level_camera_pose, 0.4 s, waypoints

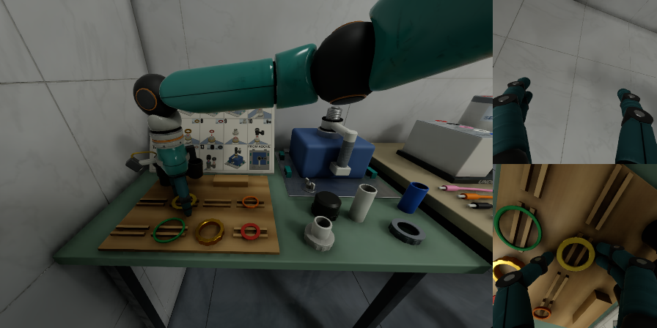R -153 268 313, 1 100 1, -48 -1 88, 64, tips 0 -41 145, 12 40 146, -12 40 146. L -145 -622 118, -77 10 63, 20 97 10, 126, tips 0 75 145, 12 -74 147, -12 -74 147. Base. Head -27 29. Camera 279, 0 48 88, 100 0 0
R462567328501600501452499588064t500500500i500500500m500500500 L464344279423510563520597510126t500500500i500500500m500500500 B500500500 E500500

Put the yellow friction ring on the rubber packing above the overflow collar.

R462567328501600501452500588047t500509500i500492500m500491500
